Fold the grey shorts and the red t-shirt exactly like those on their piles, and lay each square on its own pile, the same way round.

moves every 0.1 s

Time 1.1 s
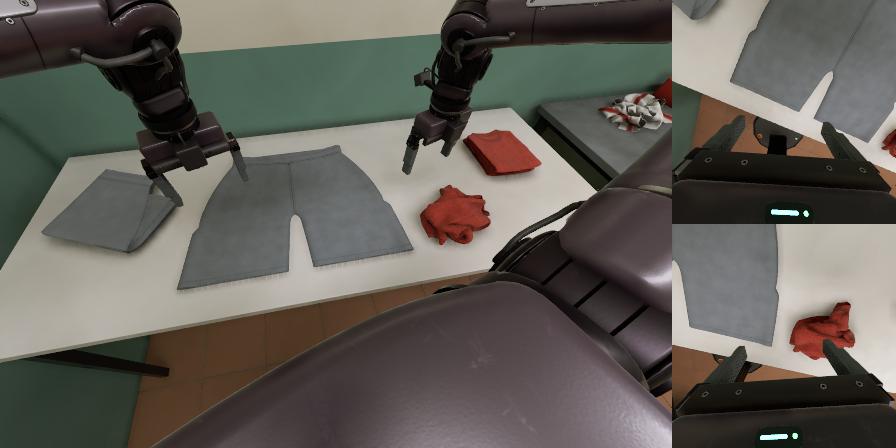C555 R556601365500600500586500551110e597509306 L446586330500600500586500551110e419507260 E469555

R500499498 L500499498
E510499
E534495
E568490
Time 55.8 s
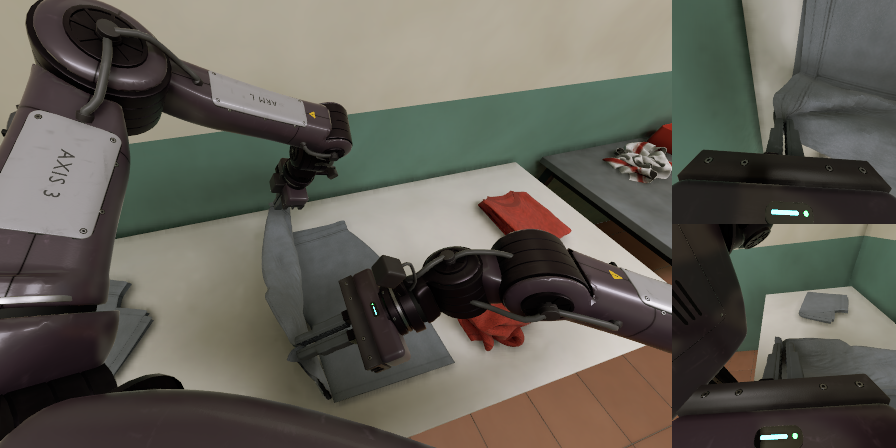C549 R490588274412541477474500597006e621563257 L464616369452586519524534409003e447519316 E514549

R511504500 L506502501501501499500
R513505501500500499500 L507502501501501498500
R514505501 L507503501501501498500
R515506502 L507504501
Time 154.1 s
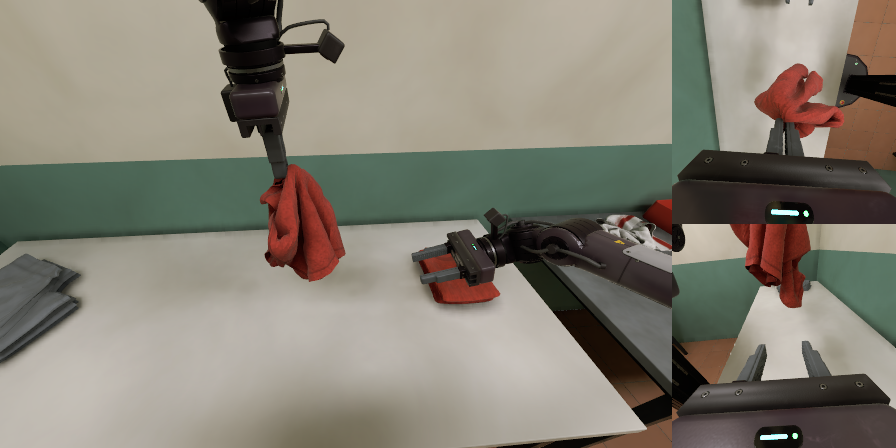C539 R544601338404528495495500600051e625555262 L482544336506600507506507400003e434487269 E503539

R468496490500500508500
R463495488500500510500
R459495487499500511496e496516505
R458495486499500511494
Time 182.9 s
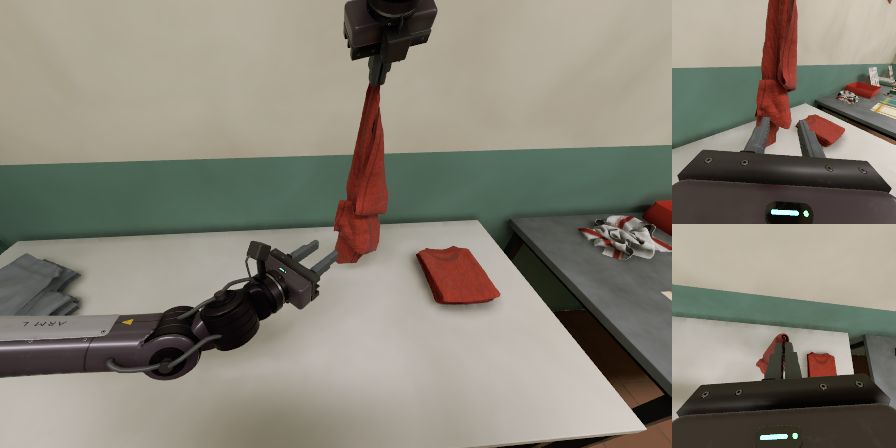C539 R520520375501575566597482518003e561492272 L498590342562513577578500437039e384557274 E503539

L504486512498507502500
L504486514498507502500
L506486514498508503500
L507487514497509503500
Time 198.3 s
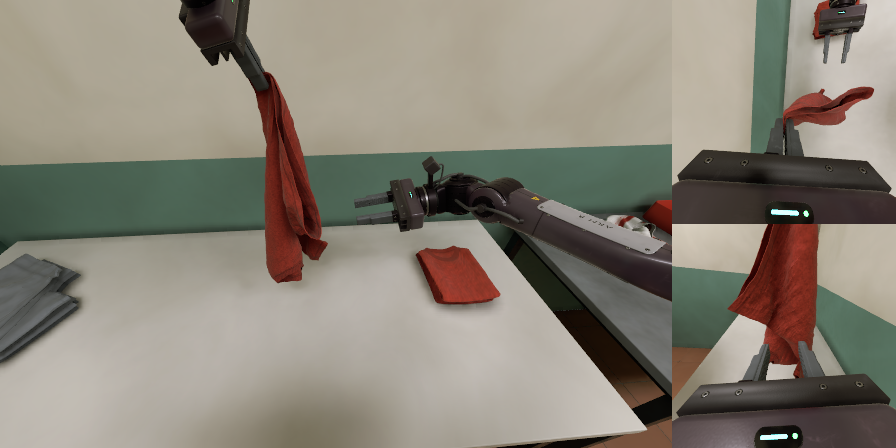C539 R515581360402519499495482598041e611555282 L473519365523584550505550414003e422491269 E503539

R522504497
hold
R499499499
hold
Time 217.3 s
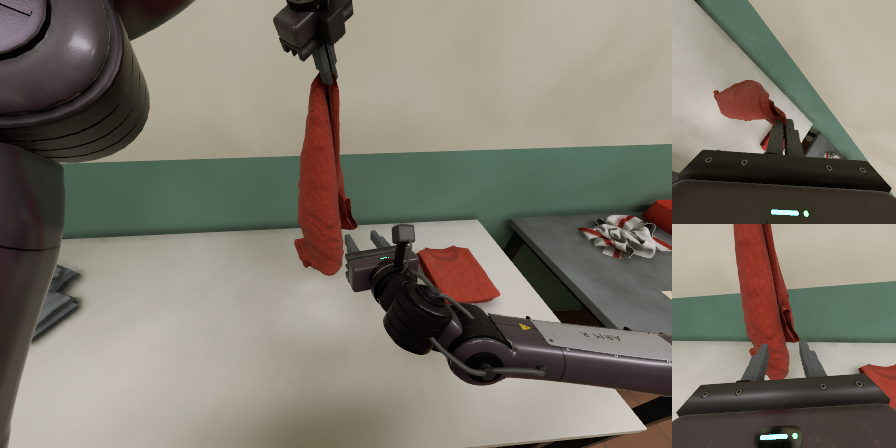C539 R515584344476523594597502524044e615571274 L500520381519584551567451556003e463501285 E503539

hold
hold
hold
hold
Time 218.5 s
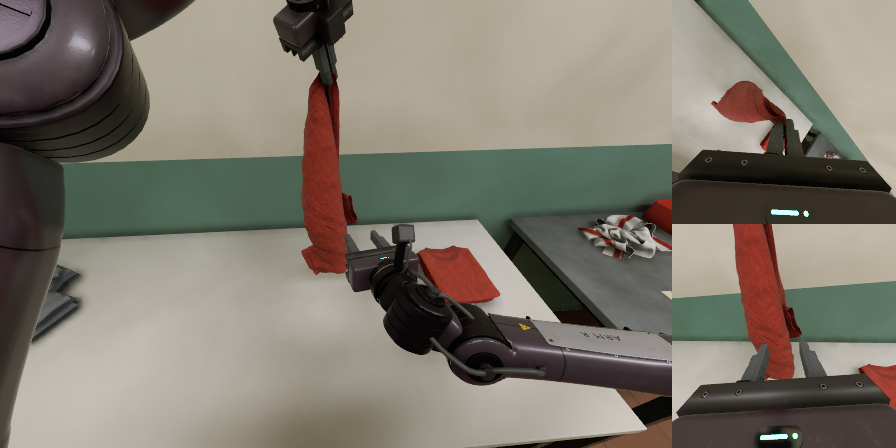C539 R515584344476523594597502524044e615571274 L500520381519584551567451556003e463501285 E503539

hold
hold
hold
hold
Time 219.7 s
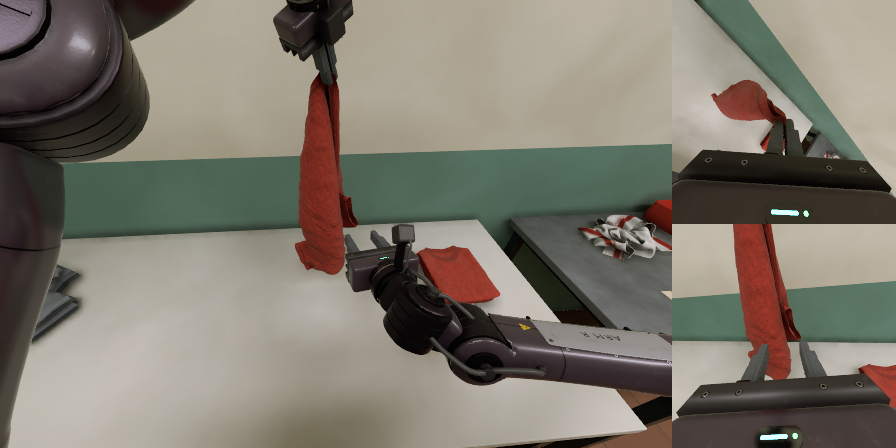C539 R515584344476523594597502524044e615571274 L500520381519584551567451556003e463501285 E503539

hold
hold
hold
hold
hold
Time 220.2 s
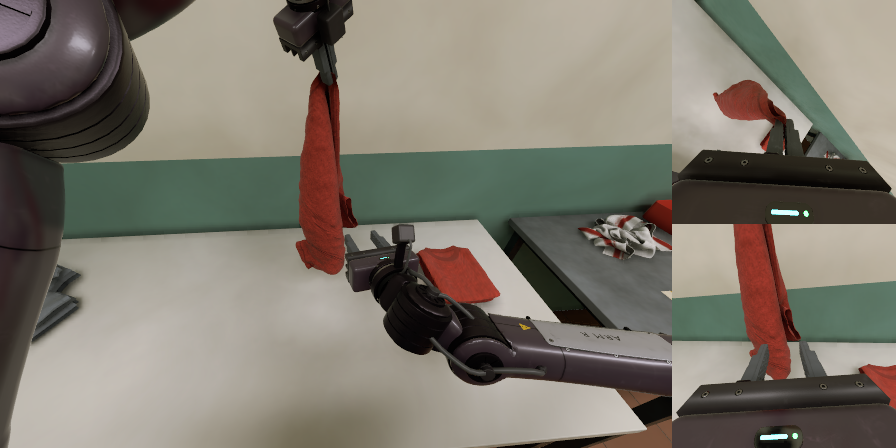C539 R515584344476523594597502524044e615571274 L500520381519584551567451556003e463501285 E503539

hold
hold
hold
hold
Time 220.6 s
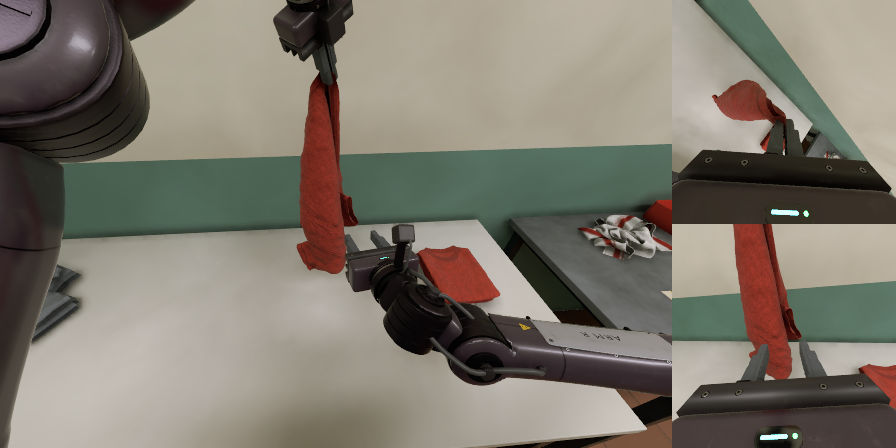C539 R515584344476523594597502524044e615571274 L500520381519584551567451556003e463501285 E503539

hold
hold
hold
hold
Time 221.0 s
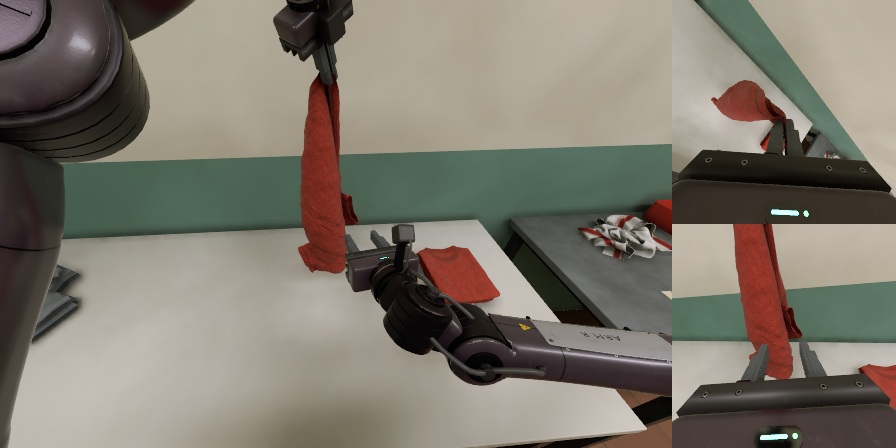C539 R515584344476523594597502524044e615571274 L500520381519584551567451556003e463501285 E503539

hold
hold
hold
hold
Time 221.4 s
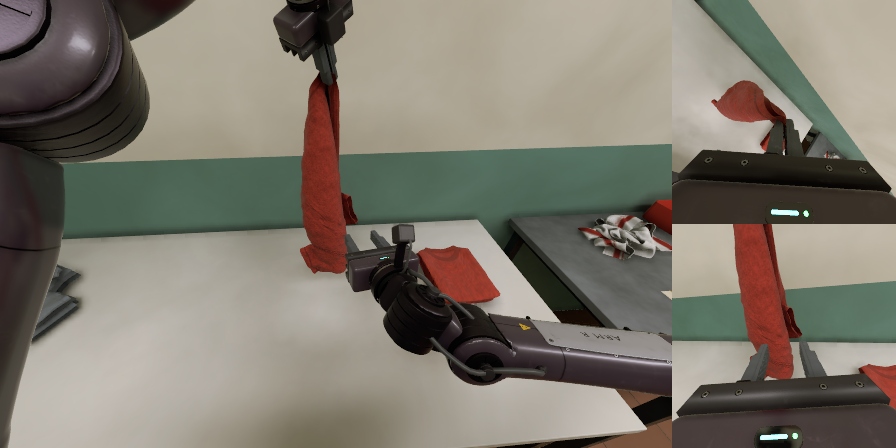C539 R515584344476523594597502524044e615571274 L500520381519584551567451556003e463501285 E503539

hold
R499500498500499500506 L497500497501502500500
R499501498500498500500 L496500496501504500500
R499501498501497500500 L494500495500505500500
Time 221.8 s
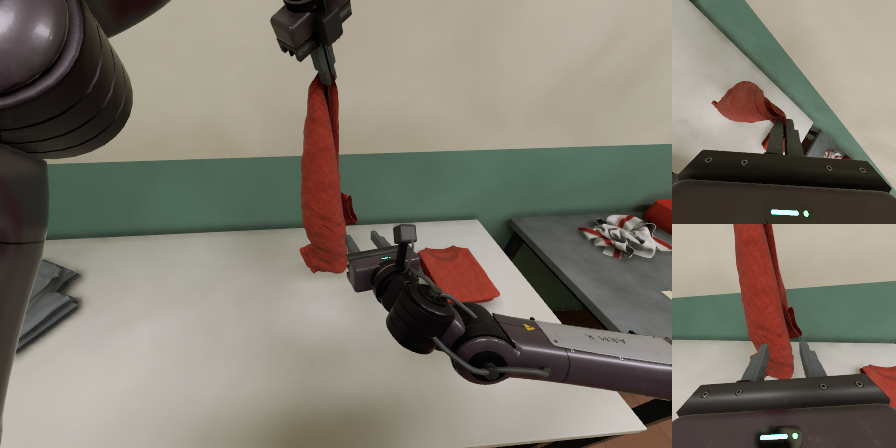C539 R515584344474522594596502526046e616572273 L499520380520584551569451553003e460500286 E503539

R499501498501496500500 L494500495500506500500e484497500
R500501498501496500500 L494500495501507500500e481496500
R500500498501496500500 L494500494501507500500e483497500
R500500498501496500500 L494500494500508500500e487499500
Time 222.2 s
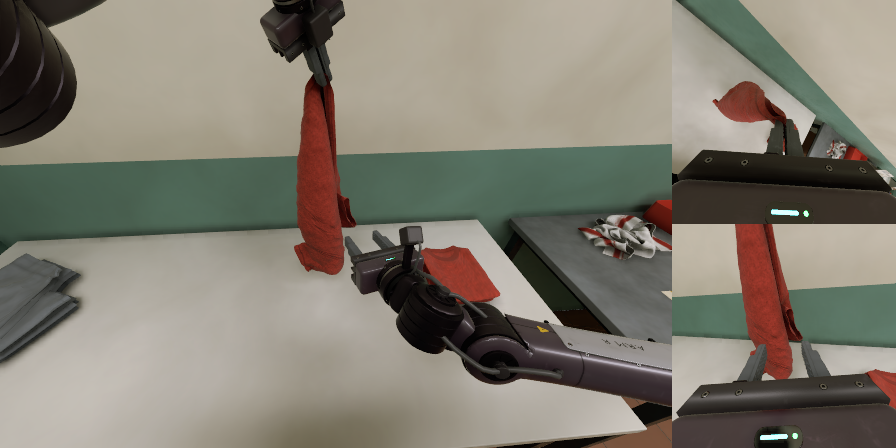C539 R515584344468521592595502532050e619572269 L498520379525583549575451545003e452498285 E503539

R501500498500496500500 L494499494500508500500
R501501498500496500500 L494499494501509500500
R501501498501495500497 L494500494501509500500
R501500499501495500500 L492500494501510500500
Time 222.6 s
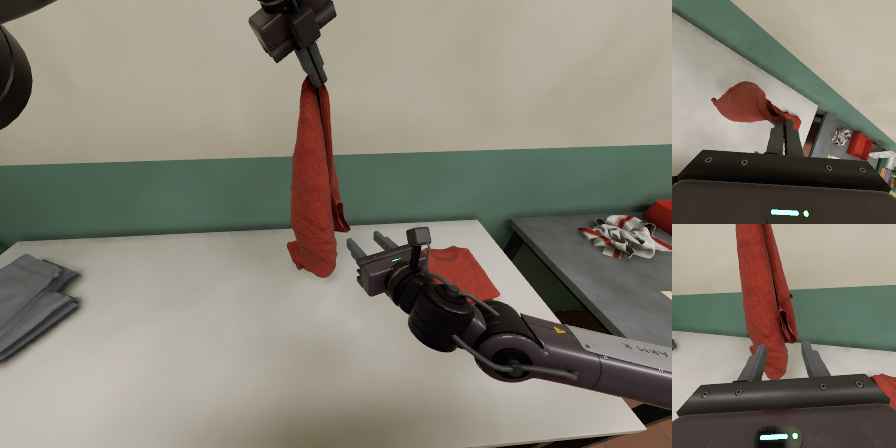C539 R516585344462520590592502539050e621570265 L495520377531583546580451534003e445497285 E503539

R501500499501495501500 L492499494501510501500
R501501498501495501500 L493499494501510501500
R501501498501494500500 L493499494501511501500e493498497
R501500498501494500500 L493500493500511500500e493498496
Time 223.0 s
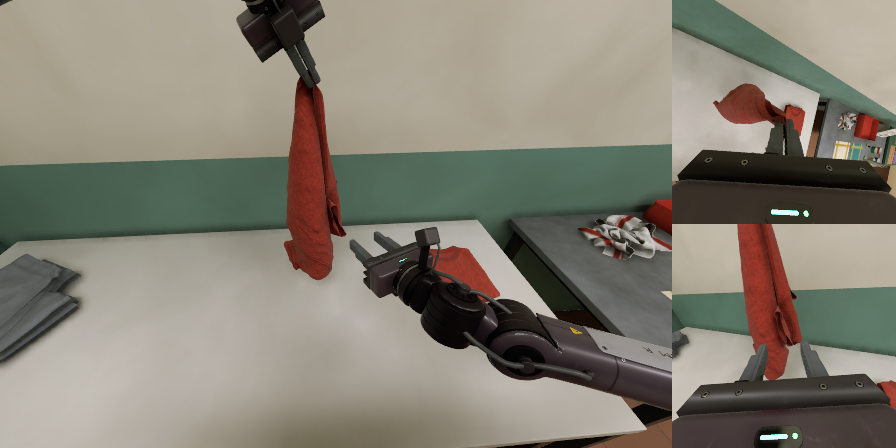C539 R517585344454519587589502546047e624569261 L492520376537583541585452520003e440497284 E503539

R501500498501494500500 L492499493500511500500
R501500498501494500500 L492500494501511501500
R501500499501494500500 L492499494501511501500
R501500499501494501500 L492500493501511501500
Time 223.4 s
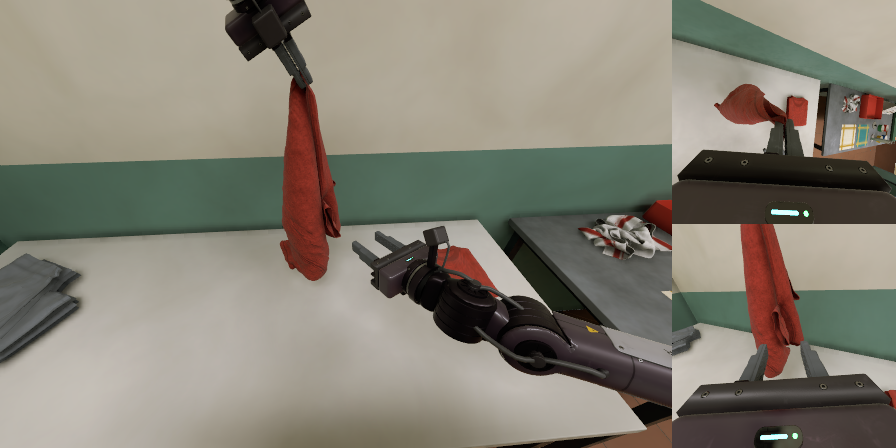C539 R518585343446518583584502554047e627567257 L489520374543583535588453505003e438496282 E503539

R502500498501494501497 L492499493501512501500
R502501498501495500500 L492499493501512501500
R502501498501495500500 L493499493501511500500
R501500498501494500500 L493500493501511500500
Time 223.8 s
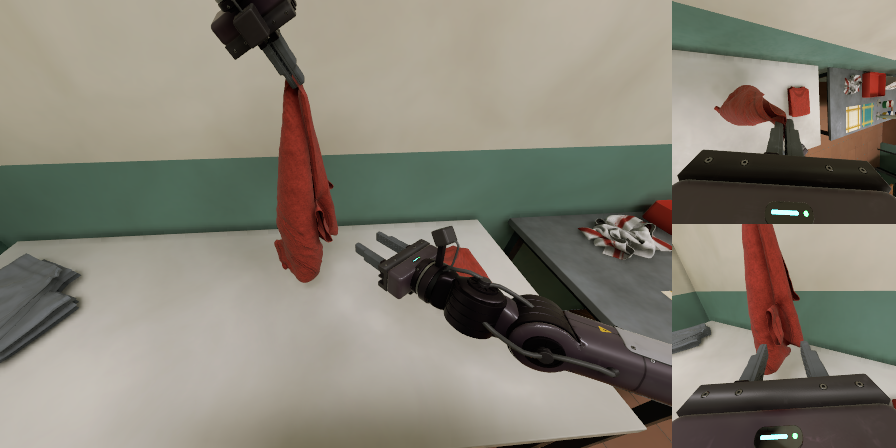C539 R519586343440516578579502561043e628565253 L486520371548583528588454489003e436496282 E503539

R501500498501494500496 L492500494501511501500
R501500499501494500500 L492499494501511501500
R502500499501494501500 L493499494501511501500
R501499498501495501500 L493499493500510501500
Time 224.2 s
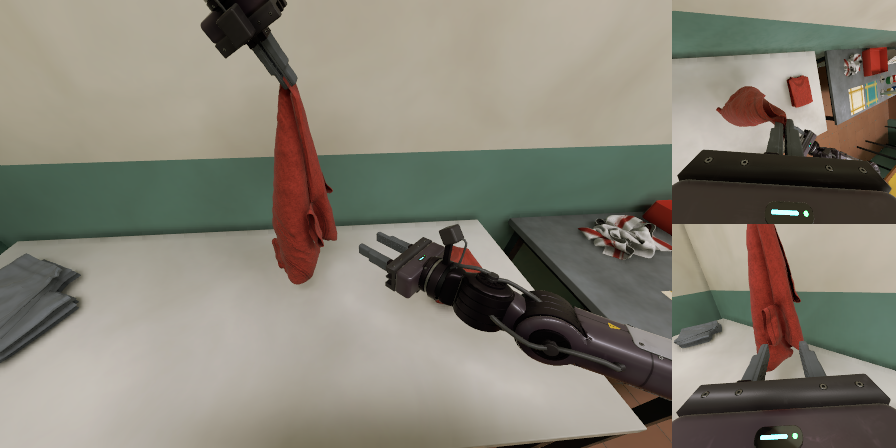C539 R520586343433514573573502568043e629564251 L484520369550584521586455474003e437495281 E503539

R501500498501495500500 L493500494500510500500
R501500499501495500500 L493500494501510500500
R501500499501495500500 L493500494501509501500
R500500498501495500500 L494499494501509501500
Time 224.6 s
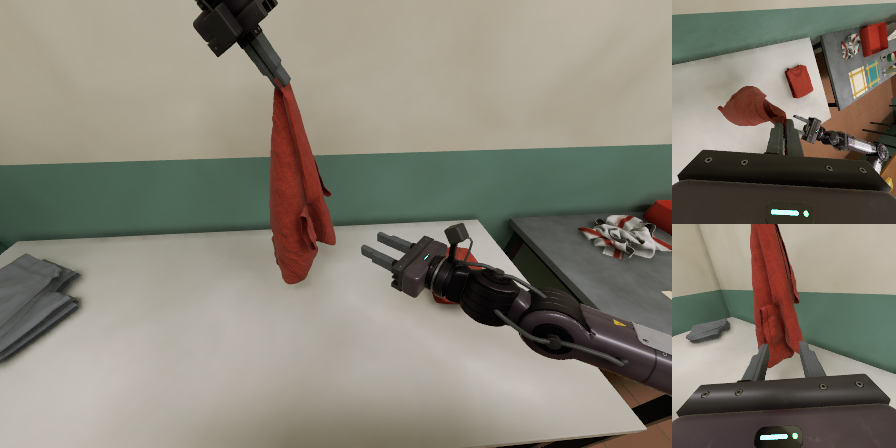C539 R520587343427513567568501573043e630564250 L481520368552584514581456462003e438494280 E503539

R501500498501496500500 L495499495501509500500
R501500499501496500500 L494499495501508500500
R501500499500496500497 L494500495500507500500
R500500498500496500500 L495500495500507500500
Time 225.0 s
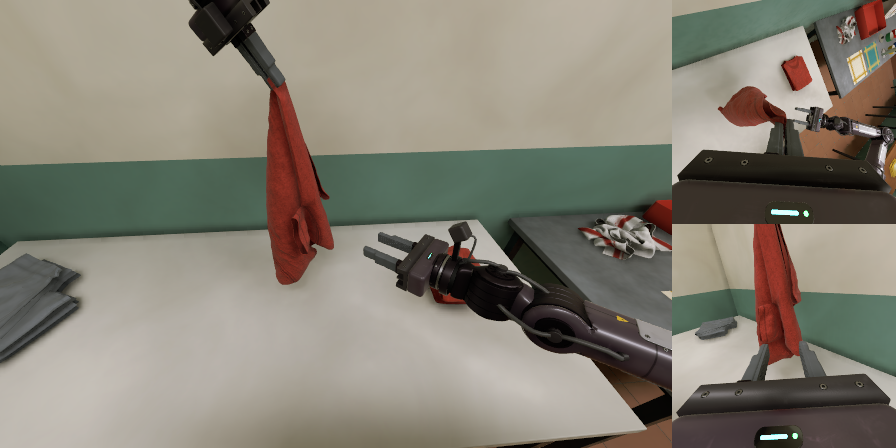C539 R521587343423513563563500577043e630563249 L479520366553584508576457452003e438494280 E503539

R500500498501497500500 L495500496501506501500
R501500499501497500500 L495499496501506501500e495500499
L496499496501505500500e489499497
R499499498500499500500 Le492501500
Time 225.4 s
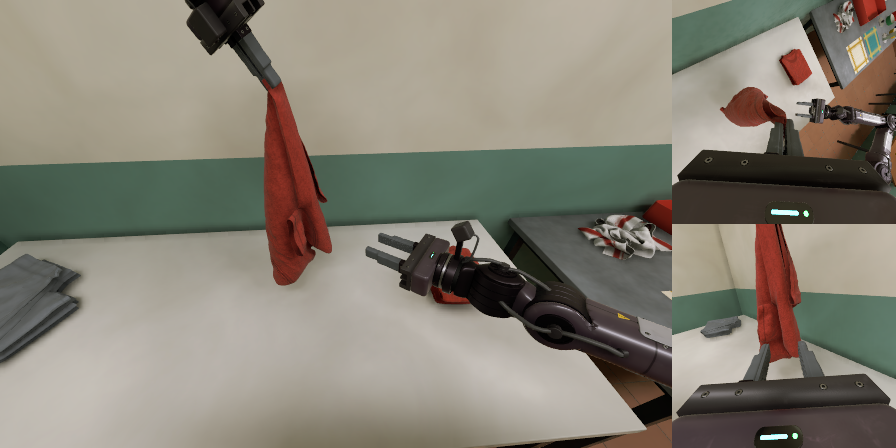C539 R521587343421512560560500580040e630563249 L478520365553585505573458446003e435493279 E503539

hold
hold
hold
hold
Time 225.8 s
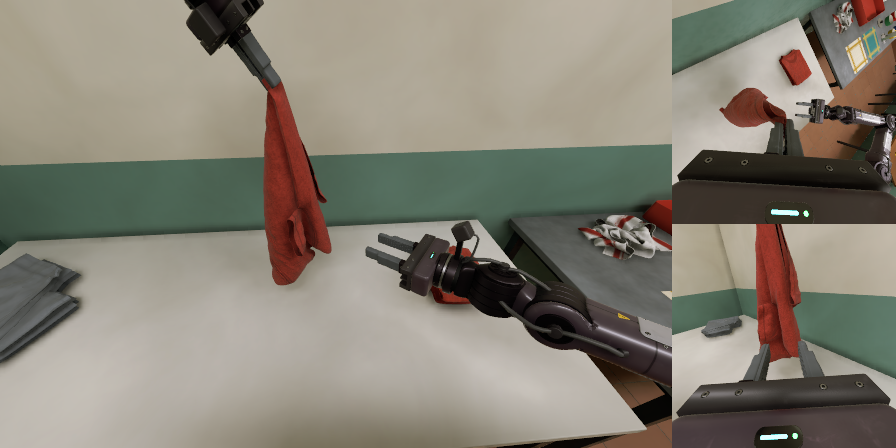C539 R521587342421512560560500580040e630563249 L478520365553585505573458446003e434493278 E503539

hold
L500499498
R499498499
R500498499
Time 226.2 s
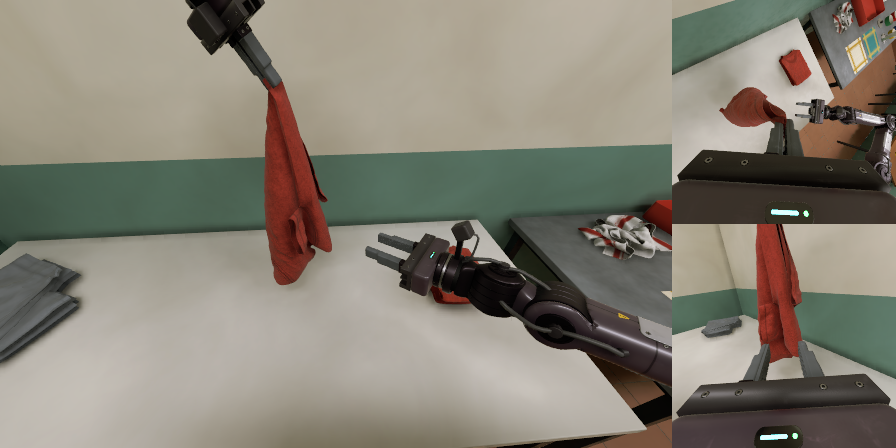C539 R521587343421512560560500580040e630563249 L478520365553585505573458446003e435493279 E503539

hold
hold
L499499498
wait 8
R494497503502502499500
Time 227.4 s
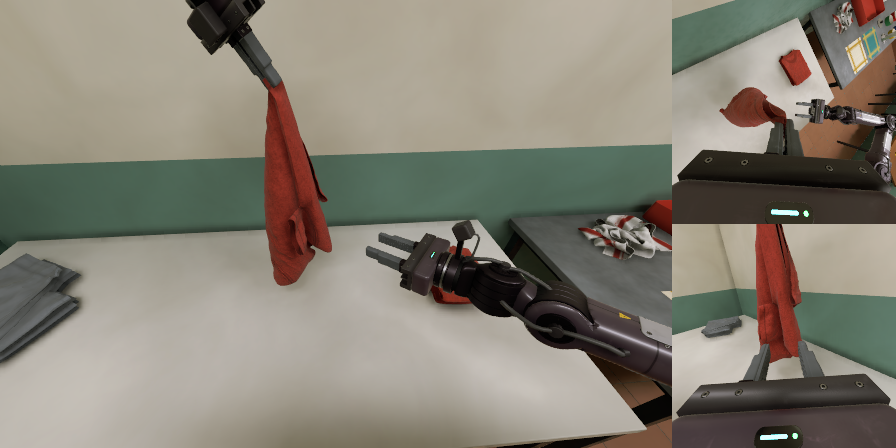C539 R521587343421512560561499580040e630563249 L478520365553585505573458446003e435493279 E503539

R489495509503505498500
R484493513504508497500
R482492516505509496497
R480491517506510496500
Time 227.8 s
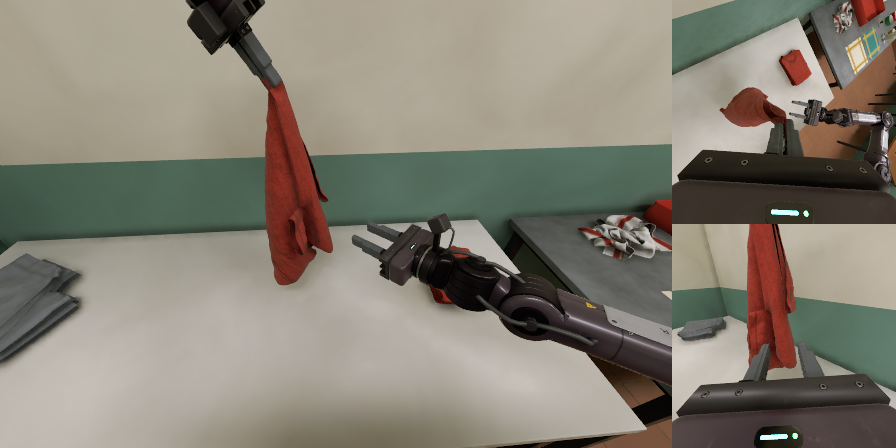C539 R515584349429512570569491572040e627566256 L478520365553585505573458446003e435493278 E503539

R479490519506511496500
R479490519506512496500e480508533
R479490518506511496500
R480491517506510496500
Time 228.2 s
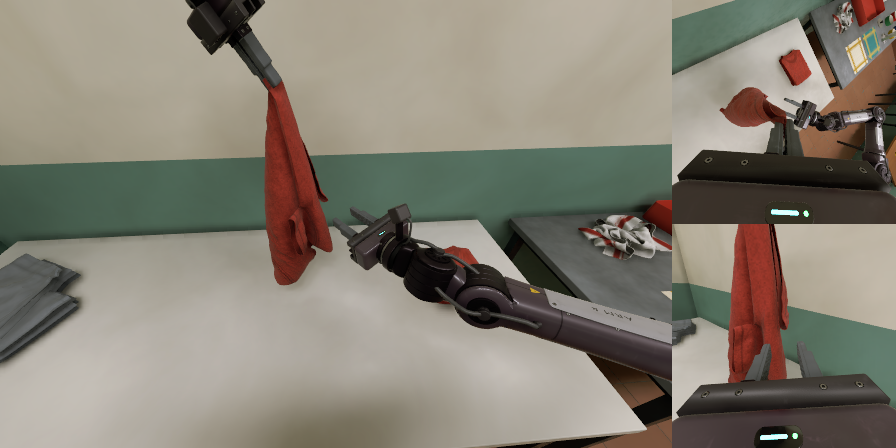C539 R507580357441509580578482560037e618570270 L478520365553585505573458446003e435493278 E503539

R482491516506510496500
R485493513505509496500
R488494510503507497497
R493496505
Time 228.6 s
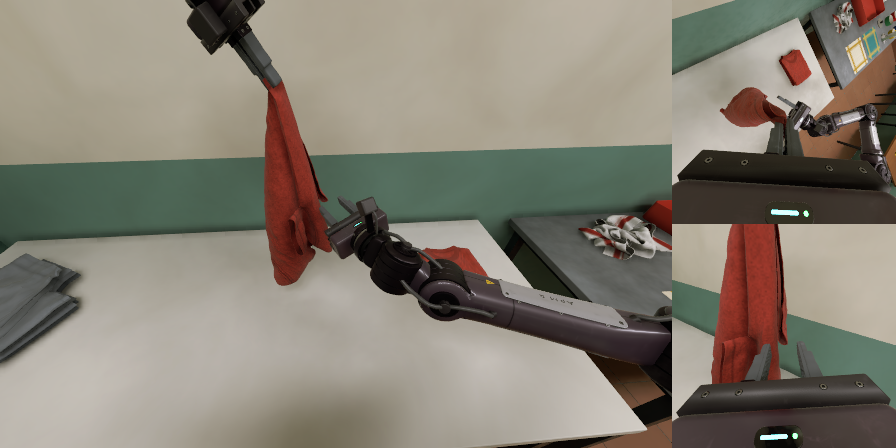C539 R499577364453506588584474547037e609573280 L478520365553585505573458446003e435493278 E503539

R498498500501501500500
hold
hold
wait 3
R500499499
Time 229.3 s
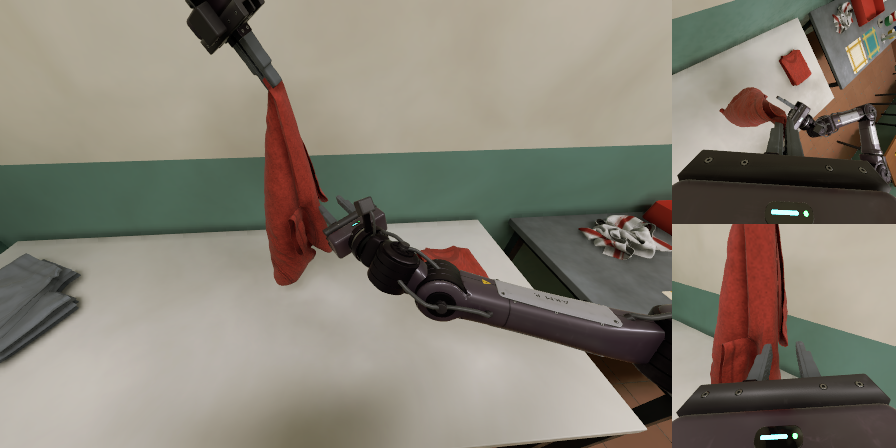C539 R499577364453506588584473547034e608573280 L478520365553585505573458446003e435493278 E503539

hold
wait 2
R503501500
R505504501500500500503
R507506502
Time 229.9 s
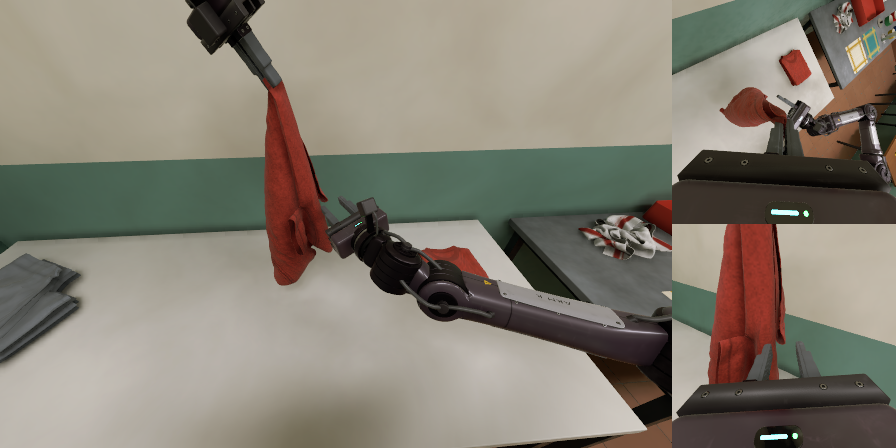C539 R501579365453506588584473547034e609574280 L478520365553585505573458446003e435493278 E503539

R508506502500500500505
R507506503
R506505504500500500506
R504504506
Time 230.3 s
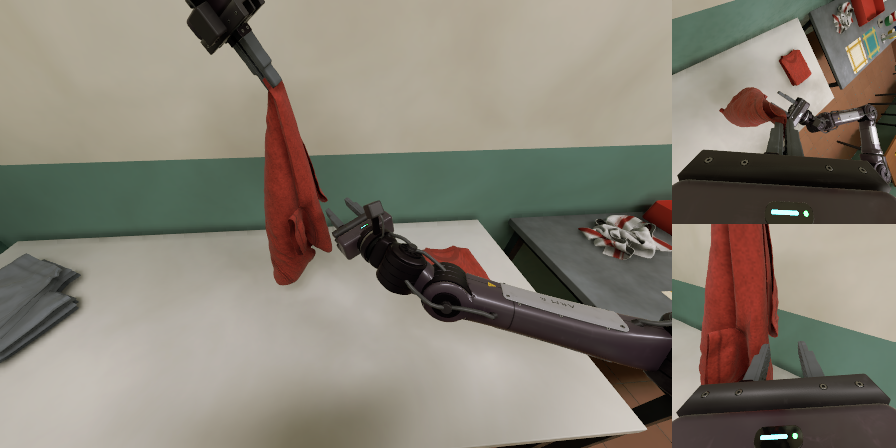C539 R504581367453506588584473547040e610574278 L478520365553585505573458446003e435493278 E503539

R502503507500500500503
R500502510e496497505
R498500513500500500504
R495499516
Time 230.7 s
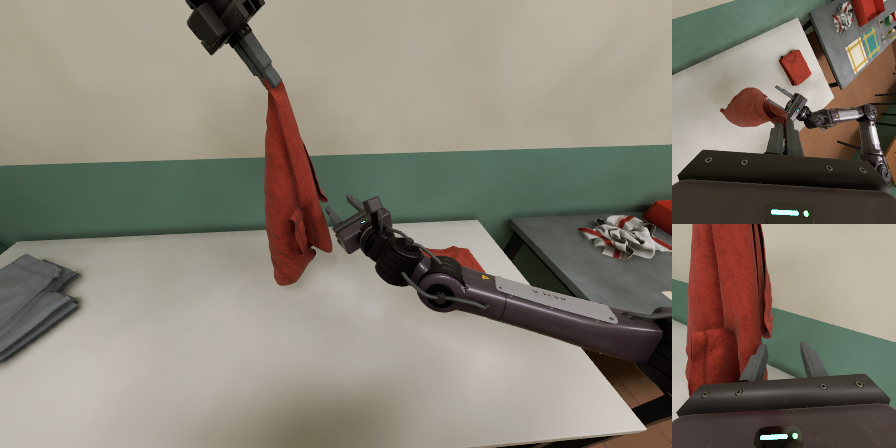C539 R503582372453506588584474547047e609574280 L478520365553585505573458446003e435493278 E503539

R493500517500500500503
R492500515
R492500511500500499503
R493499505
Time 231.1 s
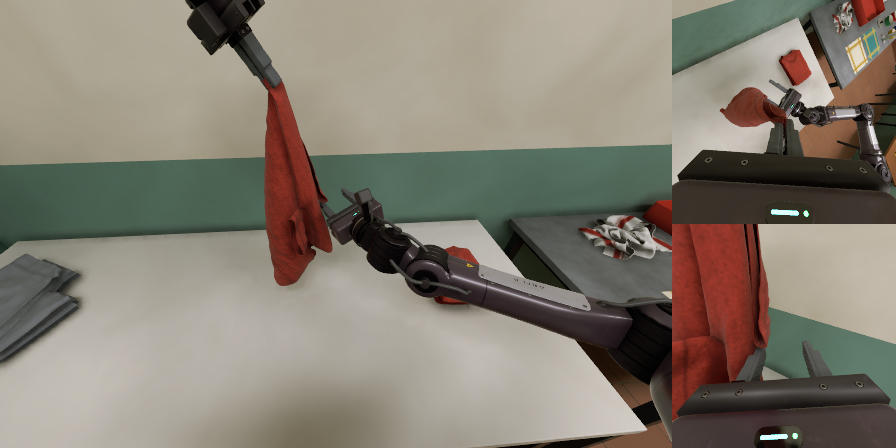C539 R500583379453506588584473547053e604574284 L478520365553585505573458446003e435493278 E503539

R493499500
R493500497
R493501496500500500505
R492502496
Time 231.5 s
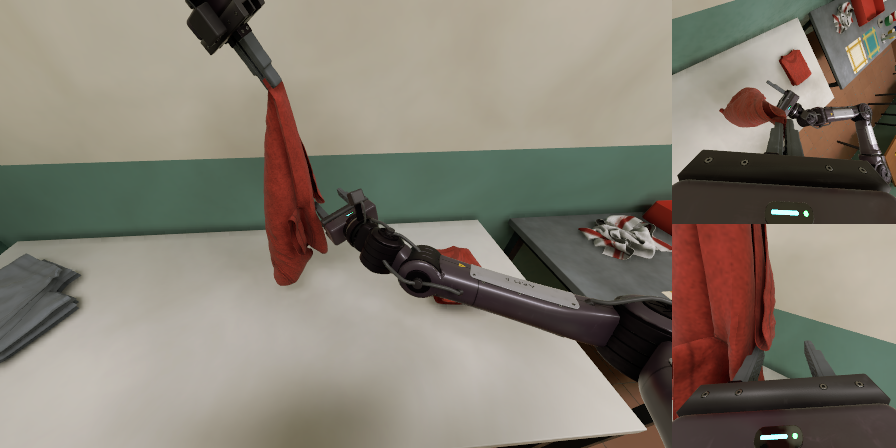C539 R497583378453506588584473547058e602575285 L478520365553585505573458446003e435493278 E503539

R492502495
R492502494
R493502494
R494501493e496500503
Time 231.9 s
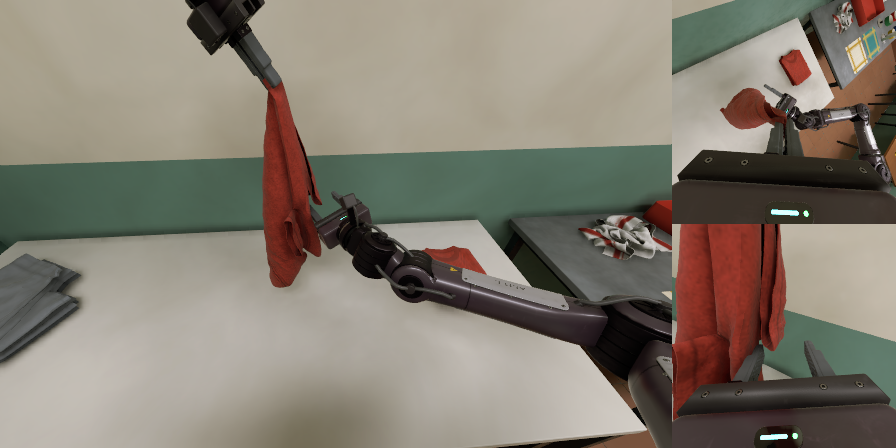C539 R494584377453507588584473547058e600576286 L478520365553585505573458446003e435493278 E503539

R495501493501500500503e496499503
R497500496
hold
hold
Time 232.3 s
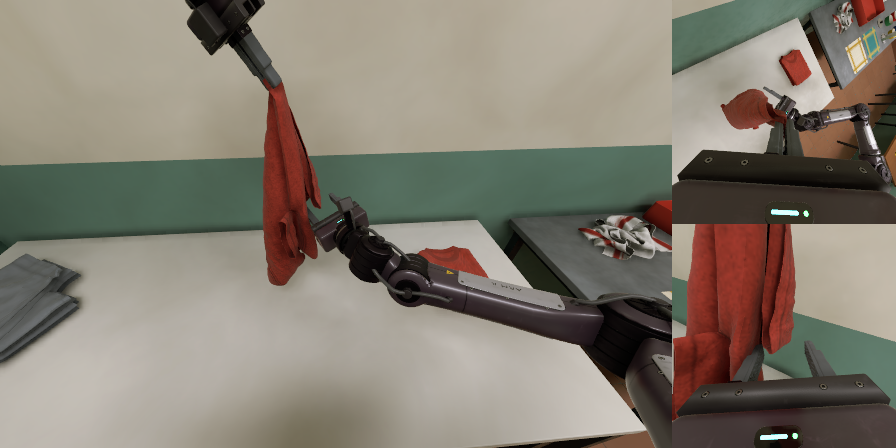C539 R492585375453506588584473547061e599576287 L478520365553585505573458446003e435493278 E503539

hold
hold
hold
hold
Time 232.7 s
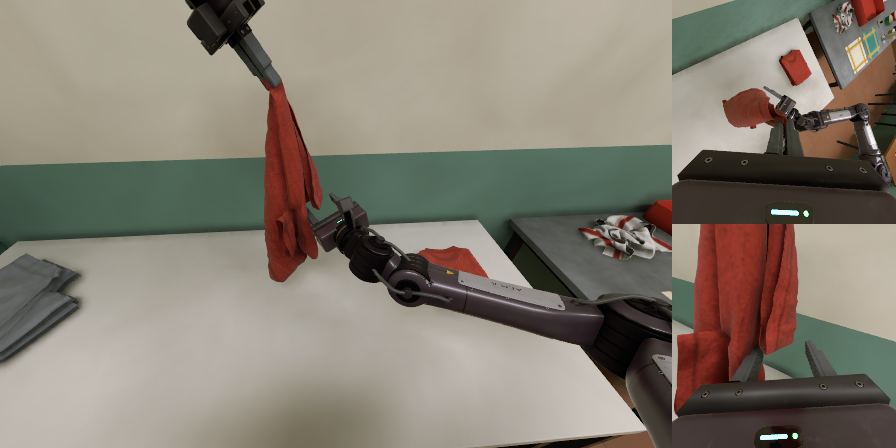C539 R492585375453506588584473547061e599576287 L478520365553585505573458446003e435493278 E503539

hold
R501499498
hold
R501499499
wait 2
